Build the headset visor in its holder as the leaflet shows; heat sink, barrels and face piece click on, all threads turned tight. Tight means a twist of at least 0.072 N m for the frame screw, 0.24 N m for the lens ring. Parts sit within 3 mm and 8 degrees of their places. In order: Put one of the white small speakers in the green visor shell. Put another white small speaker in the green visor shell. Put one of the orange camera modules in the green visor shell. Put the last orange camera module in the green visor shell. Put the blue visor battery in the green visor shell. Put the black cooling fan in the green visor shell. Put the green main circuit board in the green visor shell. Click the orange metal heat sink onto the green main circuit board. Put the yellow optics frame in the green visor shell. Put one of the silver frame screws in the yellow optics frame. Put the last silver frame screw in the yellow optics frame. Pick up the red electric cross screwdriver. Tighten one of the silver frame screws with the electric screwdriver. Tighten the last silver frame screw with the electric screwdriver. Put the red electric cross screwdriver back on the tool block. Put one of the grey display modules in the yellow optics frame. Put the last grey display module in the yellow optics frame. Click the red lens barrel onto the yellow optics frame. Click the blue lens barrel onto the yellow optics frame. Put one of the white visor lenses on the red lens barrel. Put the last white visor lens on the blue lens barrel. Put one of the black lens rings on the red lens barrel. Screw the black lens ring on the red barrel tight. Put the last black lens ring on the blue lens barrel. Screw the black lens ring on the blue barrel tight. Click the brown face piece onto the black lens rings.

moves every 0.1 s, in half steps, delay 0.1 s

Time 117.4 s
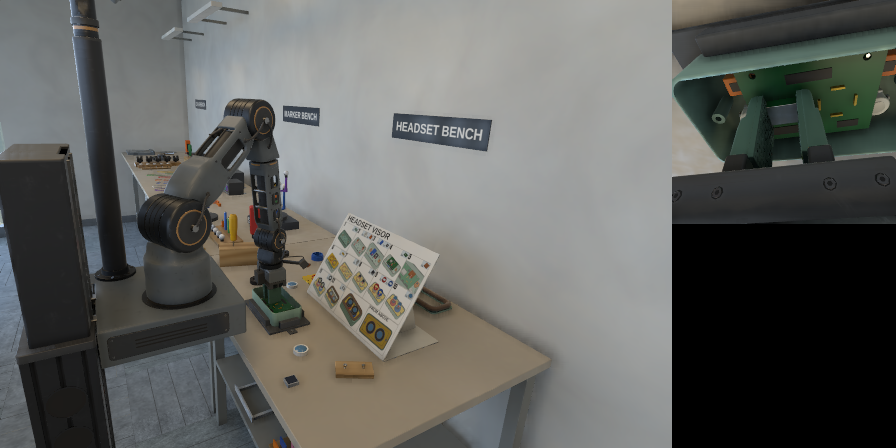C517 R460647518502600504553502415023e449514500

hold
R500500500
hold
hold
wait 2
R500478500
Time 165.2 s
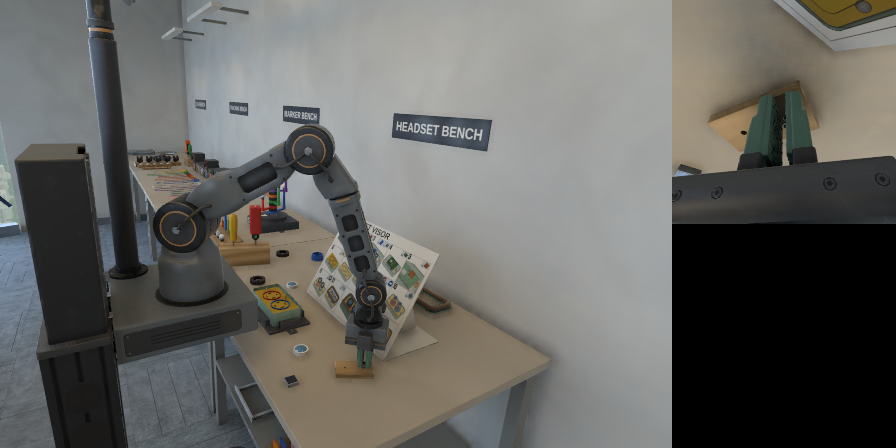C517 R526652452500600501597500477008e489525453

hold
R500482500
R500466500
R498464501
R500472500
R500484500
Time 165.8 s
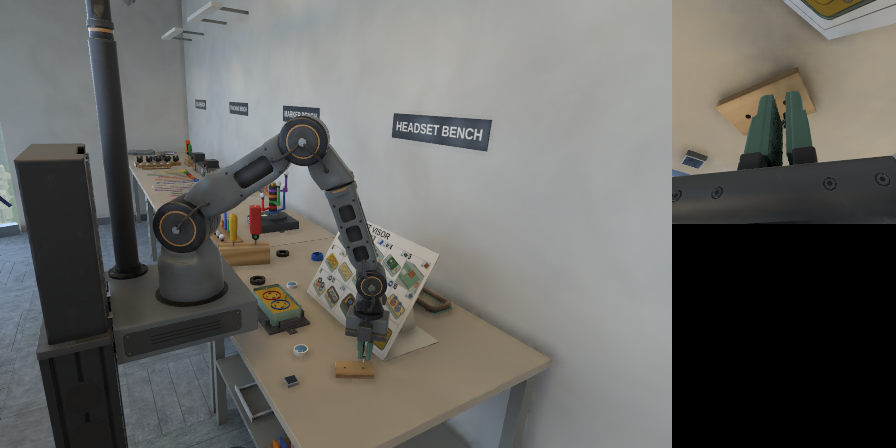C517 R526645452501600501597500477008e486521453

hold
hold
hold
B496500500
B483500500
B468500500
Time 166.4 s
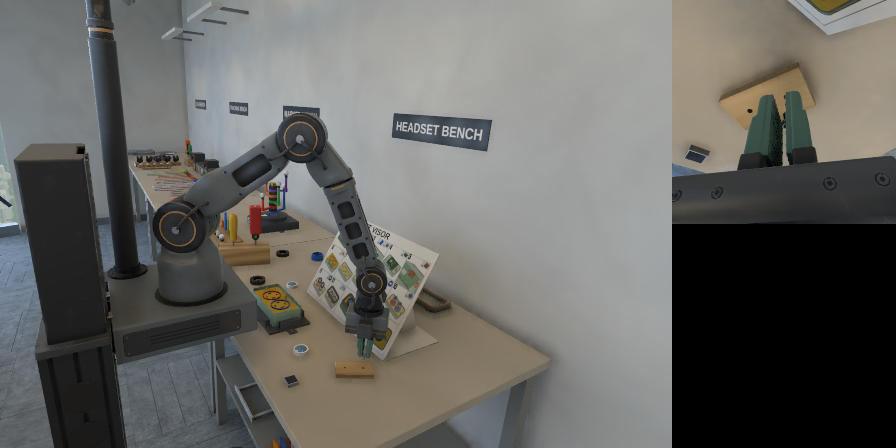C517 R524645451500600501597500477008e483519452

B460500500
B461500501
B471500501
hold
hold
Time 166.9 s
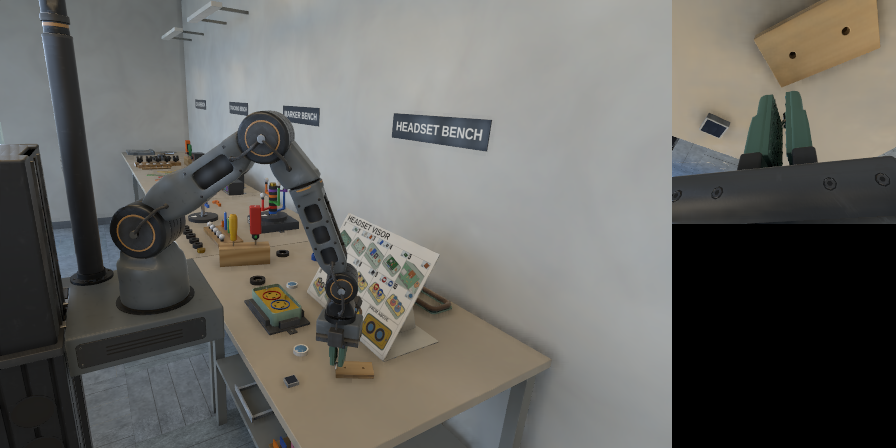C517 R509644442501600501597500477008e469519444

R505502502498500501500
R500500500
hold
hold
hold
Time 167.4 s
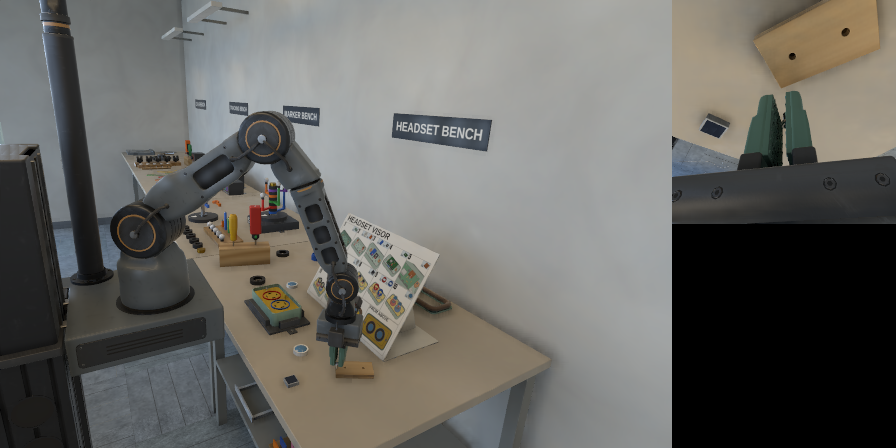C517 R510644443500600500597500477008e469519444

hold
R493478510500496500500
R483458526500490500500
R462460555500478500500
R446472583500468500500
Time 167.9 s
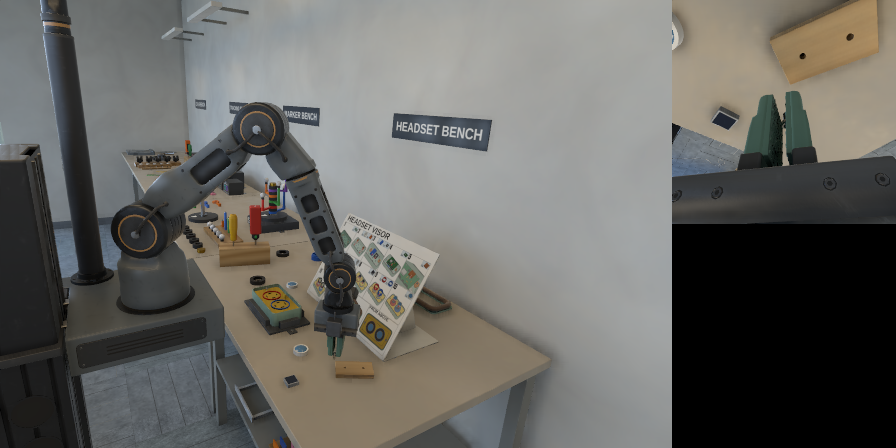C517 R505638449501600500599499485008e464513448

R439476595500464500500
R436476599501462502500
R434476599501462502500
R434478599501462502500
R436478599503462501500
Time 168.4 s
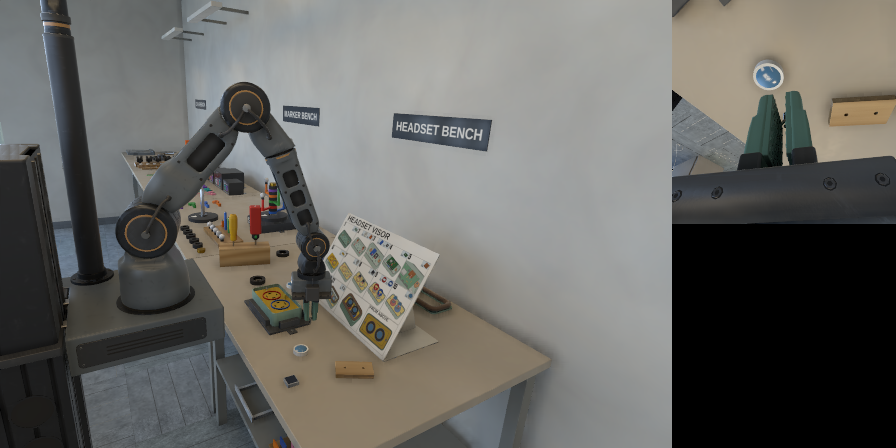C517 R488631476500600500598500521008e452505462

R435478597503462501500
R438490593501464502500
R446508583500468500500
R464534559500478500500
R480552534503488501500
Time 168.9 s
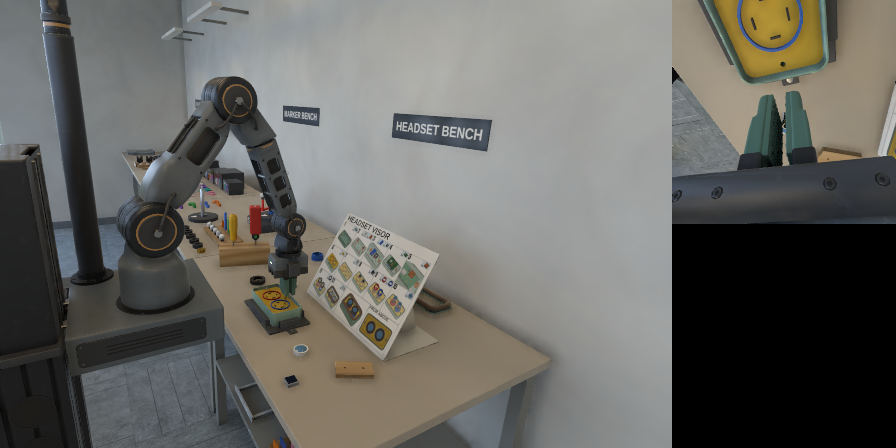C517 R472631499500600500587500549008e444505475

R493554514503494501500
R497546504
R498526501
hold
hold
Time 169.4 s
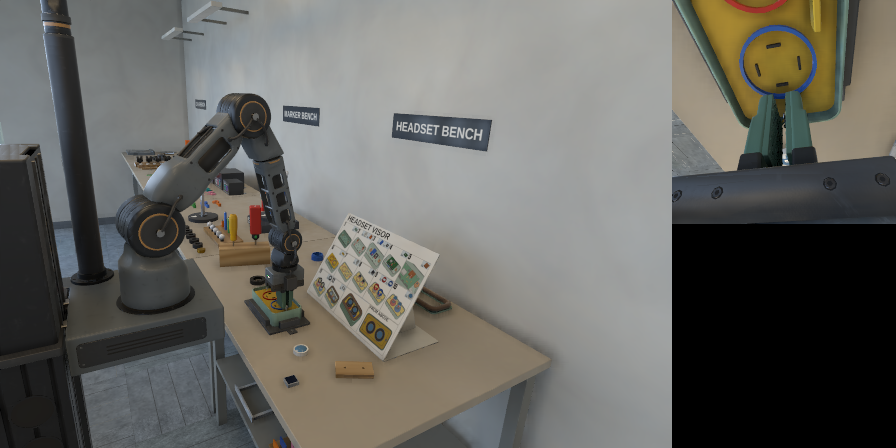C517 R471641500500600501586499551008e449511481

R503500501
R503504501500502500500
R502506499
R500508500
R500508500
R500508500
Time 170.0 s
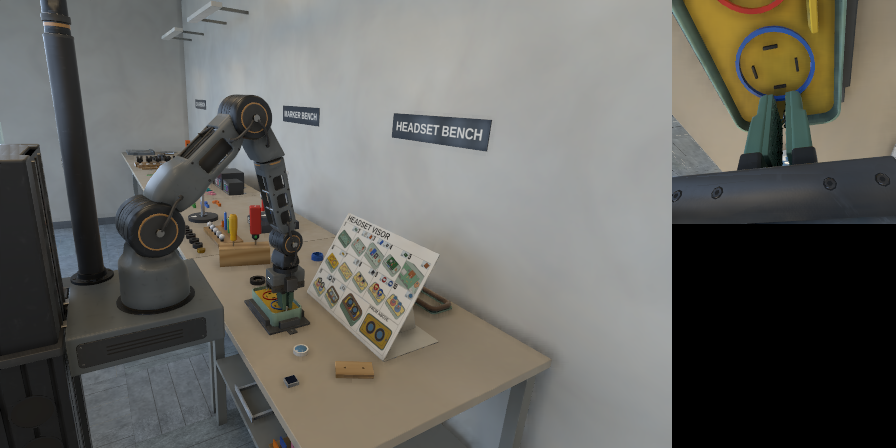C517 R472642500500600501586499551008e450512482

R500506500
R500506500
hold
hold
hold
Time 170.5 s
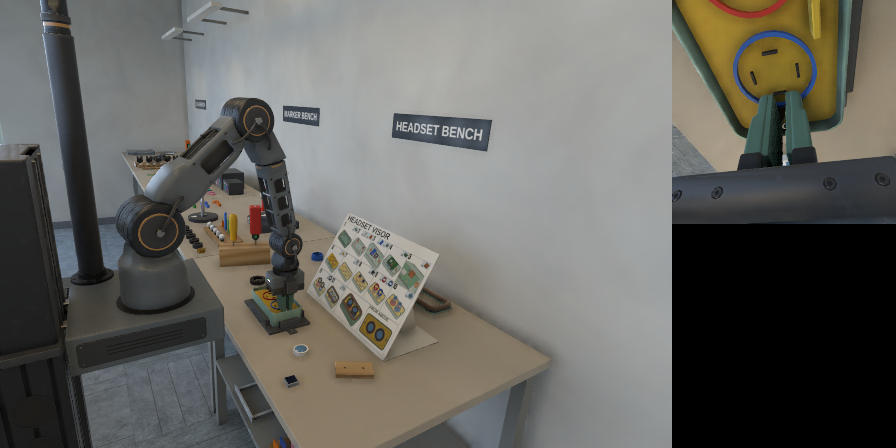C517 R472644500500600501586499551008e451513482

R500500500500500500510
R500500500500500500506
hold
hold
hold
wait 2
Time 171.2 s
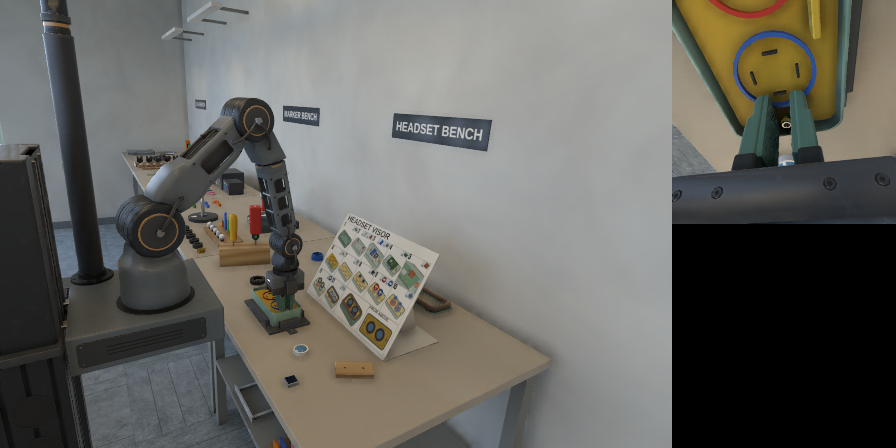C517 R472644500500600501586499551014e451513482

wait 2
R500478500
R500458500
R499454498
R499462498
R500478500
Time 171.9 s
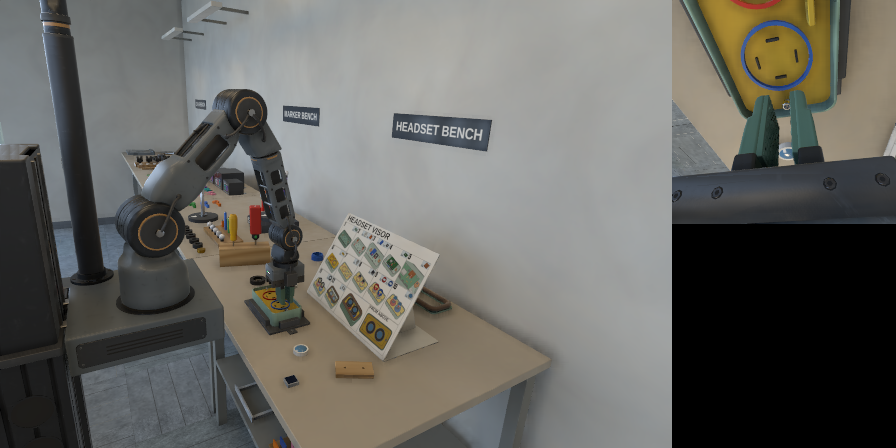C517 R472636500500600501586499551014e445507478

R500492500
hold
hold
B501500500
B510500500
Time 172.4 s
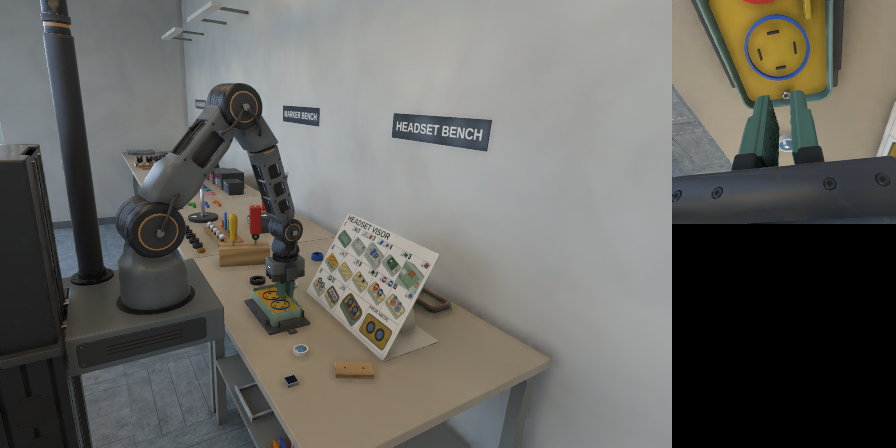C517 R472634500500600501586499551014e445506477

B525500500
B539500500
B544500500
B541500500
B529500500
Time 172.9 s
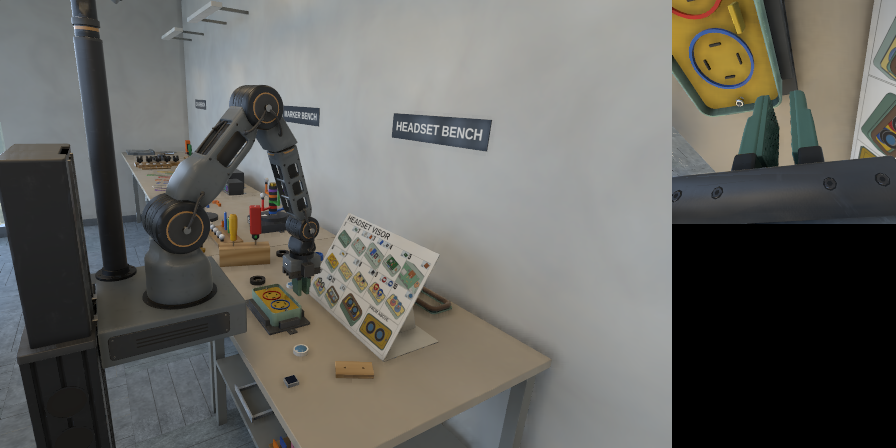C517 R487634509500600501586499551014e461506487

B513500500
hold
hold
hold
hold
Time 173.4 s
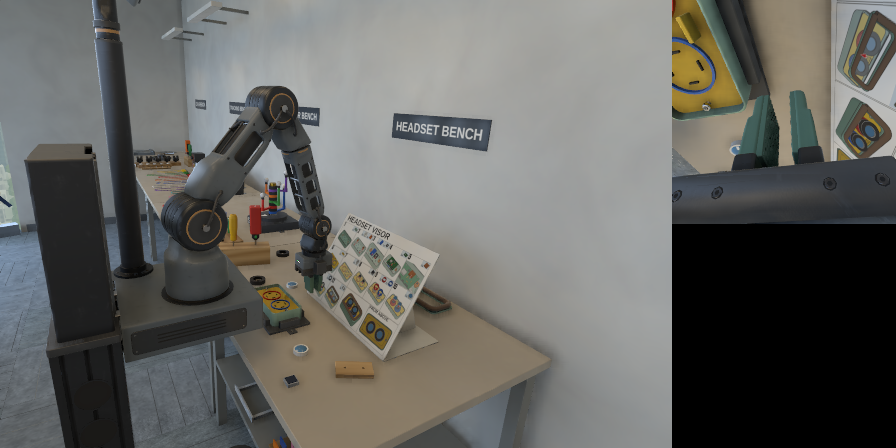C517 R491634512500600501586499551014e464506489

hold
hold
hold
R496476506500502500540
R488452517500508500540
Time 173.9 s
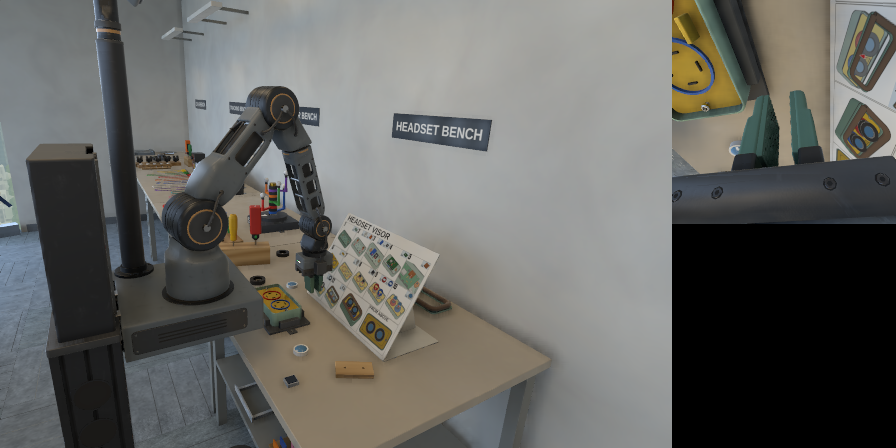C517 R491633512500600501586500550014e463505488

R468448544497526499540
R448456573497542499538
R440460588497548499500
R437460587496548500500
R436460590496550500500
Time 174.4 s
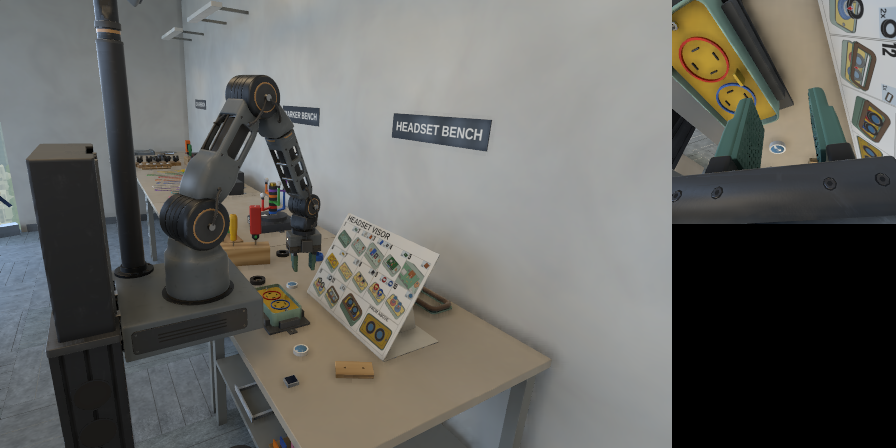C517 R479620529501600499598499521050e449500491

R436462590498550501500
R434462591498550501500
R436462590498548501500
R437462591498548501500
R437460591497550504500
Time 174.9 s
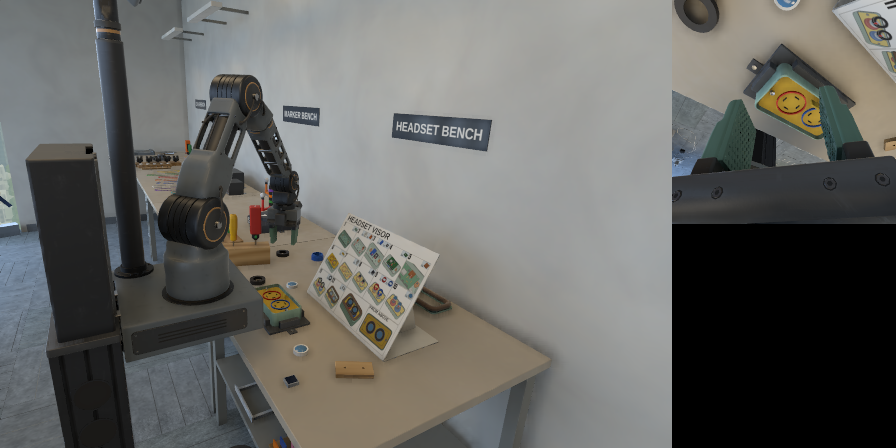C517 R463610551500600495598499479056e441501496

R434460591497550504500
R436462590499550503500
R437462591499550503500
R435460592499550503500
R434460591499550503500
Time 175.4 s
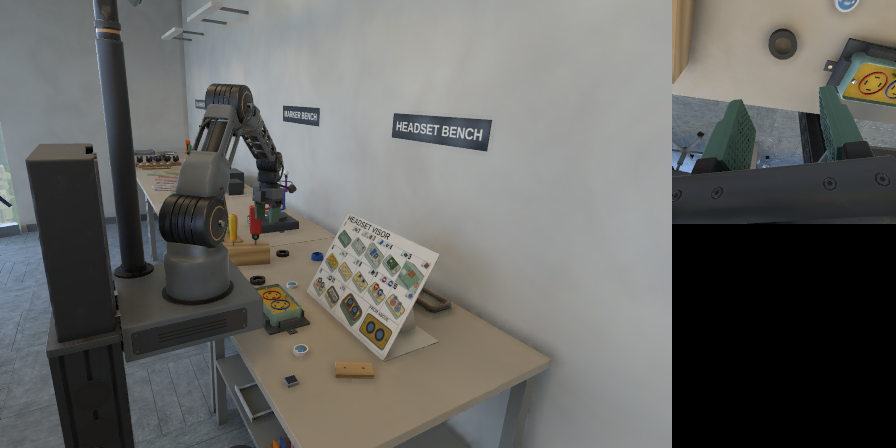C517 R443598578495600494574500433056e434509509

R436462590499550503500
R437462591500550504500
R436464590500548504500
R444478579502542504500
R455496565501536502500
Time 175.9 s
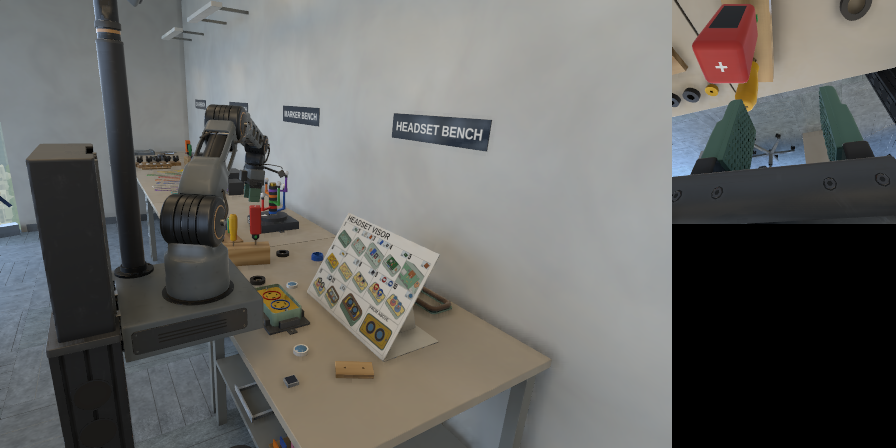C517 R425588603489599496537500407056e428524523

R474518539501520502500
R493534512
R500524500
R502508499
hold
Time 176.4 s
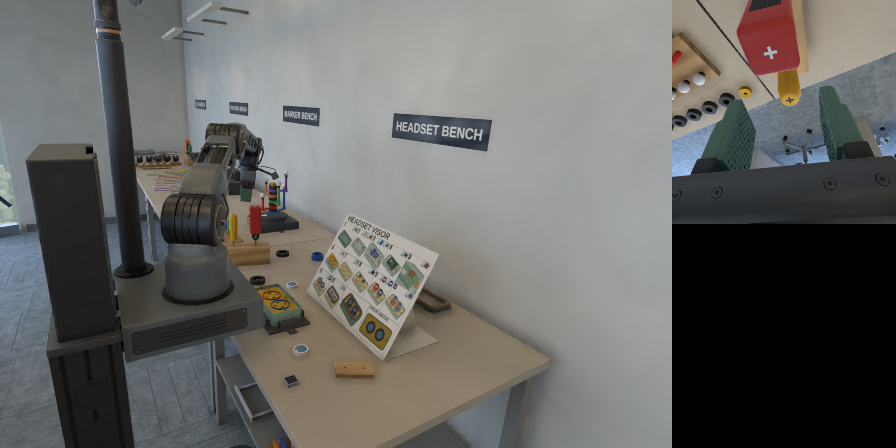C517 R420593610488599497525501403056e426531527

hold
R502500499500502500500
hold
hold
R515500504500496500500
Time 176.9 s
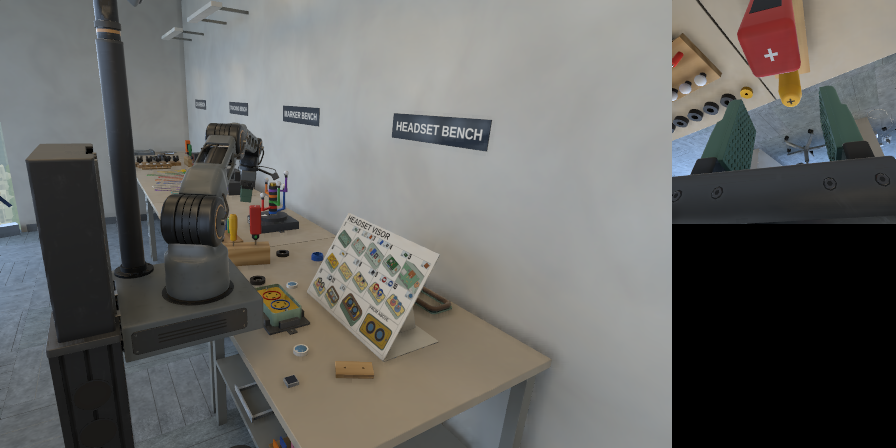C517 R420593610488599498524501403056e427531527

R528500509
R532500512501496502500
R526500508501496502500
R513500505
hold
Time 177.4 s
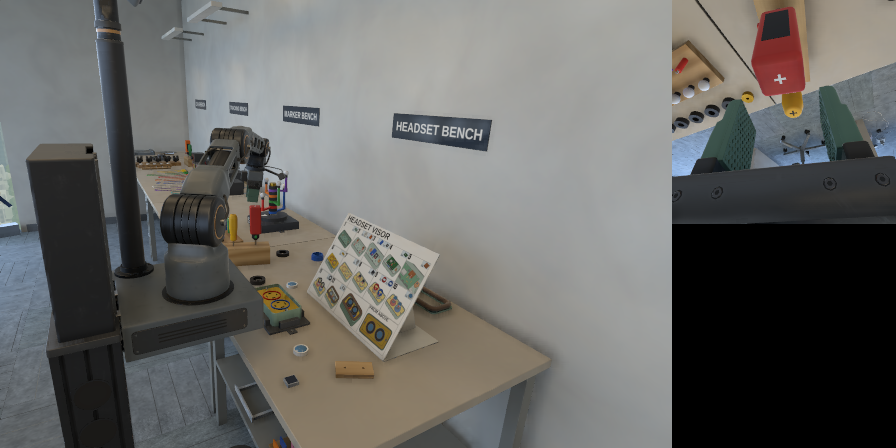C517 R426593612487599498527501404056e429534528

hold
hold
R502526499
R500552500499500498500
R500562500
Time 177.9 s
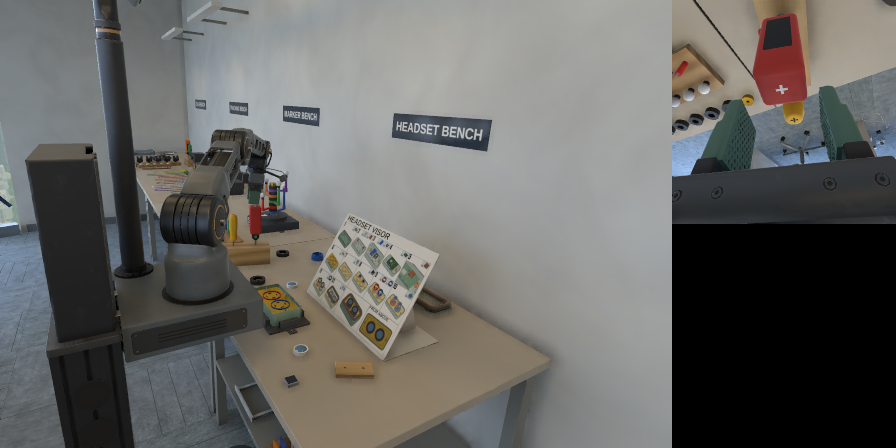C517 R427599612488599497527501404056e430536529

R500558500
R502552499
R500540500
R500522500
hold
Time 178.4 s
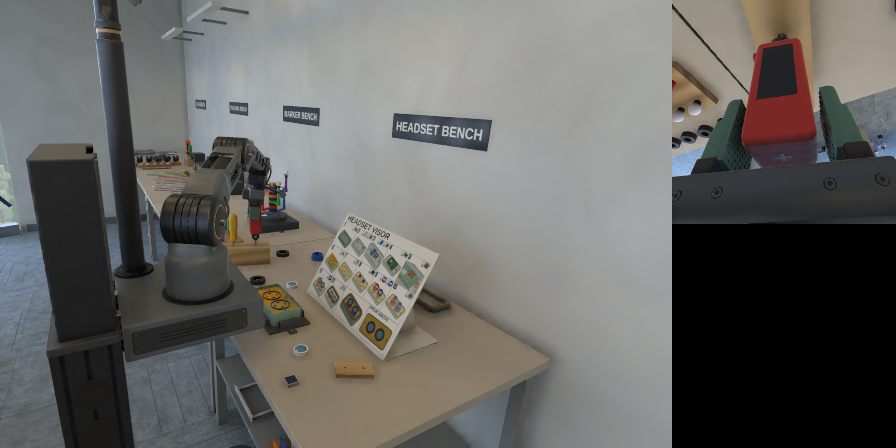C517 R427611612488599497527501404056e430540531

hold
R500500500498500501460
R500500500498500501460
R500500500500500500460
hold
hold
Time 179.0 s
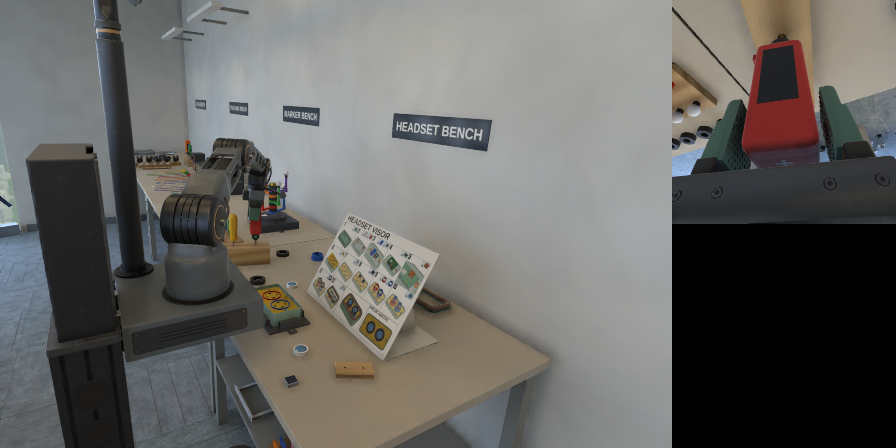C517 R427611612488599497527500404052e430541531

R500500500500500500460
R500500500500500500490
R500500500500500500490
R500500500500500500490
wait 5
R500470500
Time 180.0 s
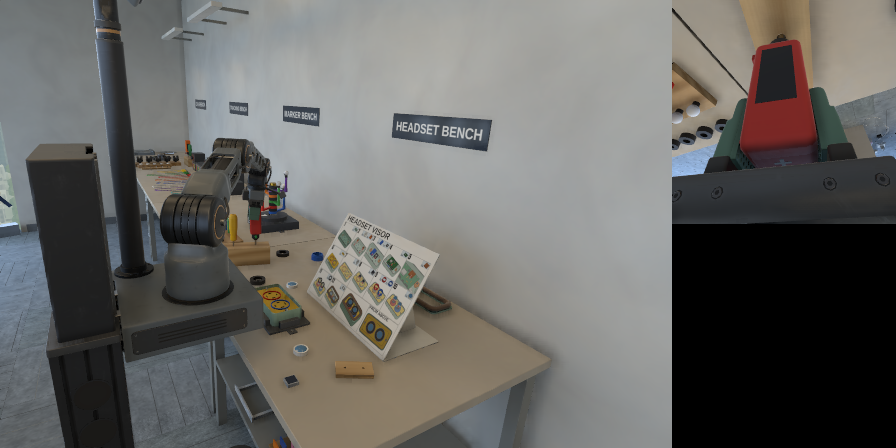C517 R427611612488599496527500404042e430541531

R500438500
R500402500
R503384496
R515388480
R529408458
